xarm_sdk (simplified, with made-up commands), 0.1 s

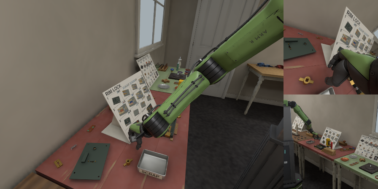R 225 -553 70, 1 -6 -100, -33 -94 5, 32, tips 15 23 124, 24 70 125, 6 70 125, -10 40 66. Base. Camera 542 -239 550, -66 -60 -45, -68 73 3
arm.set_servo_cartesian([225.2, -553.1, 69.8, 176.9, -1.5, -19.1])
arm.set_gripper_position(281)
arm.move_thumb(15.2, 23.4, 124.3)
arm.move_index(23.5, 70.0, 125.3)
arm.move_middle(5.9, 70.3, 125.2)
arm.move_ring(-9.9, 40.2, 65.8)
base.move(0.0, 0.0, 0.0)

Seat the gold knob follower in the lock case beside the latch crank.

arm.set_servo_cartesian([224.7, -553.3, 69.7, 176.9, -1.6, -19.1])
arm.set_gripper_position(279)
arm.move_thumb(15.0, 23.1, 124.4)
arm.move_middle(5.8, 69.7, 125.3)
arm.move_ring(-9.9, 40.2, 65.7)
base.move(-6.4, -0.3, 4.9)
